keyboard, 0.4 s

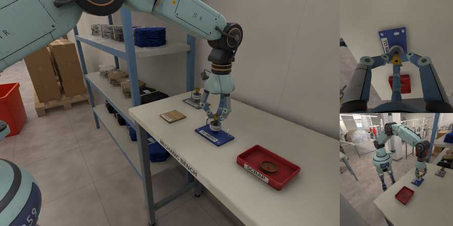R 151 309 578, -1 100 0, 100 1 -9, 19, tips 0 -18 146, 15 9 146, -15 9 146. Base. Camera 390, -1 46 89, 100 3 0

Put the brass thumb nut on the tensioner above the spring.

> e47 x15
